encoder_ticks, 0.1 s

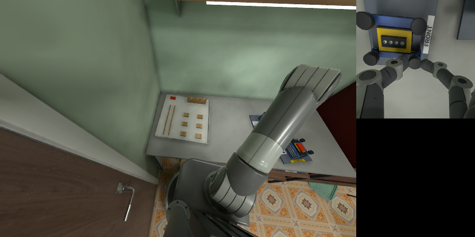R joints 21 49 -22 83 4 62 100, 579 -367 109, 0 1 -100, -97 -25 0, 19, tips 0 -24 178, 30 125 157, 0 19 175, -30 125 157. Torso joints 830. Base. Camera 7 172 835, 52 13 -85, 24 -97 0
2283,2600,1795,2991,2097,2753,3182,19,0,-24,178,30,125,157,0,19,175,-30,125,157,830,0,0,2048

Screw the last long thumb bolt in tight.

2227,2620,1708,2993,2171,2773,3447,4,0,-15,176,30,127,156,0,1,168,-30,127,155,830,0,0,2048
